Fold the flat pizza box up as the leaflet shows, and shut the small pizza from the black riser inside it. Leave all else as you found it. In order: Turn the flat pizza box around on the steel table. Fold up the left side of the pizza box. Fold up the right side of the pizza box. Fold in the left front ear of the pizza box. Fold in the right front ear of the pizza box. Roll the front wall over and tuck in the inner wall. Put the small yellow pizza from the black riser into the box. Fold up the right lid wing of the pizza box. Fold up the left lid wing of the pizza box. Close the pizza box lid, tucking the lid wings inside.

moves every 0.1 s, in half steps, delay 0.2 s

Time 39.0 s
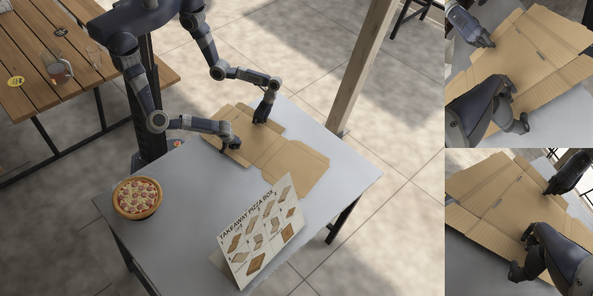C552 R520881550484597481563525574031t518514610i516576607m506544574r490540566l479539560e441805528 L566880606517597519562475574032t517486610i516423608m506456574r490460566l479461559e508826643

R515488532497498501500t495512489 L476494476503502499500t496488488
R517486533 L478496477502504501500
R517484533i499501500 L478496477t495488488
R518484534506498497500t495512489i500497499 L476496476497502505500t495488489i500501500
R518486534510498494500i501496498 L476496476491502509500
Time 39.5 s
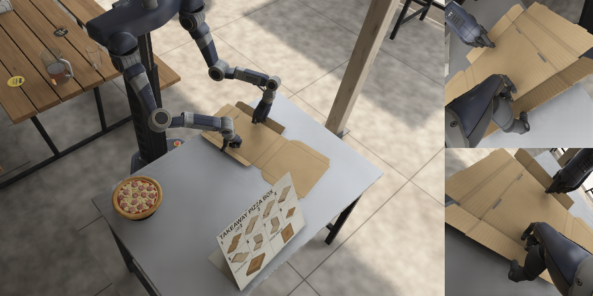C552 R521879551481595477562530572032t517515610i515581610m506544574r490540566l479539560e444802528 L566877605520595523561470573030t518485609i516423608m506456574r490460566l479461559e507827642

R517488532512498490500 L479500480489504512500
R515490528514498489500 L485506485488502514500t495493494
R510494519515498488500t497507493 L496508495486500513500t496500498
R492484489513500489500t502493503e464506482 L512484515486500511500t501507504
R476476481512500490500t503491505 L515476528488500510500t503509505
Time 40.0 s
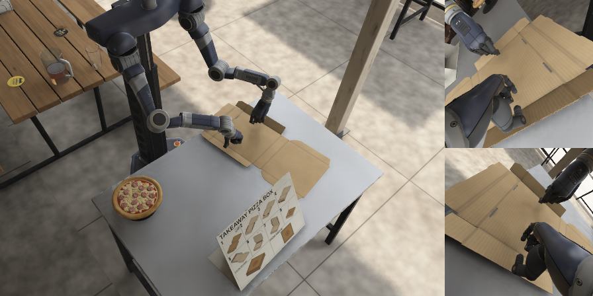C552 R523876555488598485563519575017t513528600i516577608m506544574r490540566l479539560e443803528 L562876601512598515564481575016t513471600i516424608m506456574r490460566l479461559e507827642

R473478479509500491500t503491505 L511478526491500509500t503509505
R481484485507500495500t501494503 L508484515493500505500
R491492491504500497500 L505492507496500503500
hold
hold
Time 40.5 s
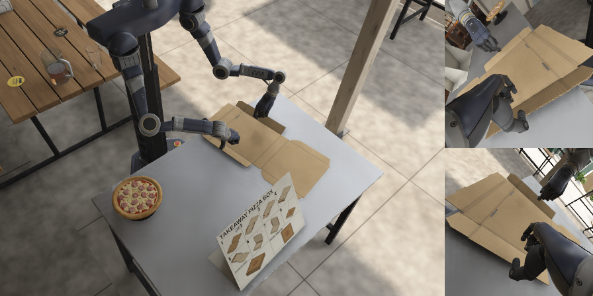C552 R520871551496600494564507576027t516518606i516577608m506544574r490540566l479539560e433805524 L566871606505600505565493576027t516482606i516424608m506456574r490460566l479461559e512824643

hold
R531502509495500488500t500499500i500501500 L503504508497500501500
R567504519488500476500t500498500 L506512514496500503500t500499500i500501500
R582506524484500474500 L511516517495500504500
R585506524485500472500t499498501i499502501 L513516518495500504500
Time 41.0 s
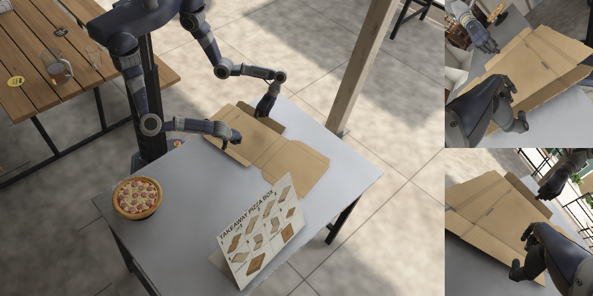C552 R525872552502600491564506576029t516517607i516577608m506544574r490540566l479539560e434806525 L567872607504600504565494576027t516482607i516424608m506456574r490460566l479461559e513824643

R584506521485498472500e547496531 L513516518494500503500t501497500i501503499m500500499r500500499
R576508519485498472500t499497504i499504505 L510516516494500503500i501504500m500500501r499500500
R547520518490500481500t500494508i500503507 L506528510491500509500t501497499i501504498m500500499r500500499
R515536515t500495507i500504507 L499538502487500511500t501492498i501508497m500500497r500500497l500500498
R501540507 L481526484489500508500t500498500i500503500m500500501r500500501l501500500
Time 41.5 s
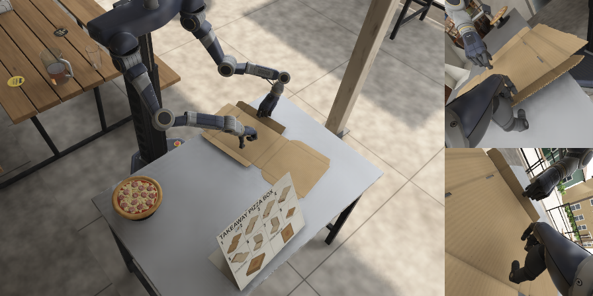C552 R548874557524595478564501576034t515514609i515581611m506544574r490540566l479539560e446806533 L571878611499600499565502576022t517479607i517428608m506456574r490460566l479461559e517821645

R496536503 L468508470494500503500t500499501i499498502m500500501r500500501l500500501
R496522500 L472490472t500499501
Rt500501501i500502501 L483474480
Rt501501501 L486468479t500498499i500504499l500500499
Rt502501501 L478468473t501493497i502510497m500500497r500500498l501500497
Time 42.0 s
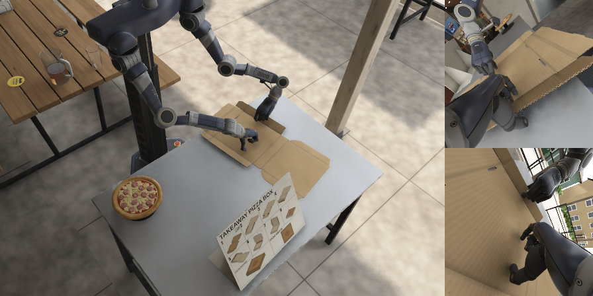C552 R549880558527594477565500576040t514509614i514584615m506544574r490540566l479539560e448809538 L566880606494599492565510576019t517476607i517429607m506456574r490460566l479461560e518820644

L473472466t501486494i503516494r500500497
Rt502501502i501502502 L467480458t502481491i503515493m500500497r500500497
R494520499 L466492457t501484493i501507497m500500497r500500497l501500497
Rt503502501 L467504460t500499500i498490506m500500502r500500502l500500502
Rt504502501i501504502 L474516468t499505502m500500502r500500502l500500502
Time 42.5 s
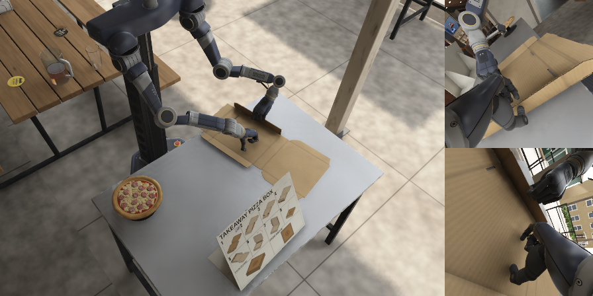C552 R549880558527594477565500576040t513508615i515582615m506544574r490540566l479539560e448809538 L560874599494599492564510576005t518470605i520445601m506456571r490460563l479461557e512824642

Rt504503501i501505502 L482522479t499507503i498490505r500499503l500500502
Ri501505502 L492526489t499505503m500500502r500500502l500500502
Rt505503501i501505502 L497526496t499504504m500500502r500500501
Ri501506502 L503510504t499504505
Rt506502501 L509492509t499504506
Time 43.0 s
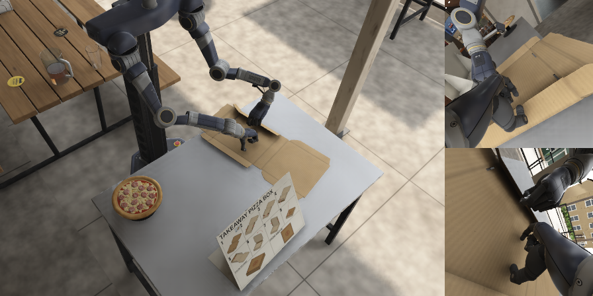C552 R549880558527594477565500576039t513509615i515583616m506544574r490540566l479539560e448809538 L555877593494599492564510576012t517472603i517434608m506457573r490460566l479461559e508825640

L514480516t500504505
Ri501506502 L519474524t500505503i500497500
Rt506503501i501507502 L522470527504500497500
R495516502 L522470527508500493500
R494494503t506503501 L510480512t500501499
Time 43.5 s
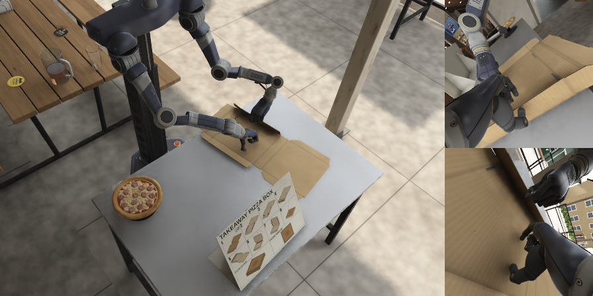C552 R549880558527594478565500576039t514509615i515583616m506544574r490540566l479539560e448809538 L558872597494600492565510576018t517478609i517432608m506457574r490460566l479461560e510825641

R489470503500500504500t504504497i500501497 L498494490502500496500t500502498i499496500
R472460501505502512500t499507499i500490498m500500499r500500499l500500499e491480470 L499498468494500490500t500501498
R445468501511502522500t498514498i501480497m500500497r500500497l501500497e485480468 L507496452486500479500i499496499
R431478503513502527500t497498497i500497495m500499500r500500501l501500500 L512496443484500474500t499502499i499496500
R431480503514502530500t498497498i499503500m500500501r500500501l500500501 L513498439485500472500i499496500
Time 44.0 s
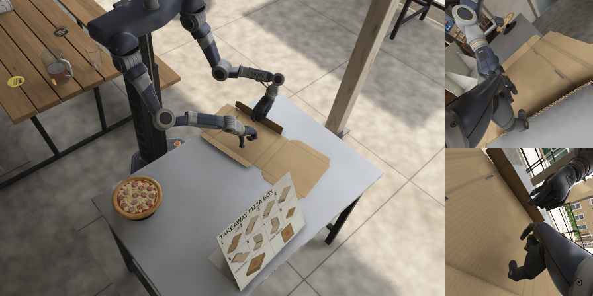C552 R545875558520596480565502576032t518515614i516581615m506544574r490540565l479539559e446807534 L562869595502600492565505576023t517480607i517427608m506456574r490460566l479461560e510825641

R432482501514500530500t499500499i500500499m500500499r500501500l500501500 L513500439482498473500t499505502i499495502
R439484500515500528500t500500494i500499495m500500501r500500501l500500501 L515500445483498476500
R462490500509500518500t501501494i501499493 L508500468490500484500t500503501
R486494502i500502495 L501498489t500501500i500499500
Rt501506497i501495497m500500499r500500499l500500499
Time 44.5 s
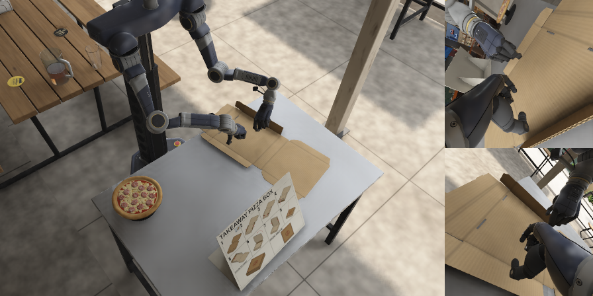C552 R527870559496600493564508576026t516518610i516575610m506543573r490540565l479539559e441805527 L567869579525594479565500576031t516485608i516421609m506456574r490460566l479461560e506826639

Rt500501500i500499500m500501500r499500500l500500499
R495500497 L496502503
R480500478m500500501l500500501 L488514505500498500500
R461500457t500498500e465502480 L482526509
R453500447500498500500i500501500e457500478 L478532509500498500500
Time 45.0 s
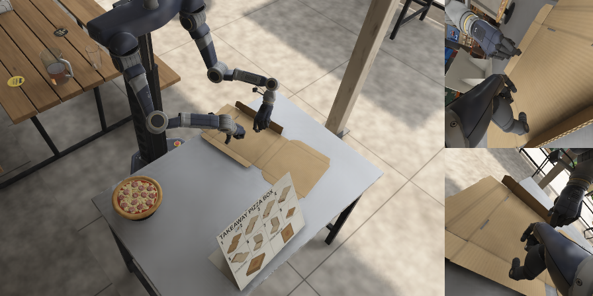C552 R526870559494600493564509576026t516519607i516575607m506544574r490540566l479539559e440804527 L567869579526594478565500576032t516485608i516421609m506456574r490460566l479461560e505827639

R454502449t500502499i500498500e459504483 L478530509t499502503i499498503
R469522468506498497500t500503499i500497499m500500499r500500499l500500499e470516498 L484524505500498500500
R485544485510500494500t500503500i500497500m500500499r501500500 L490516502t500503504i500496505
R493554492511500492500t500503500i500497500r500500499 L494512499t500503504i500497505
R494552495508500493500t500509499i501491498m500500498r500501498l501501498 L494512499
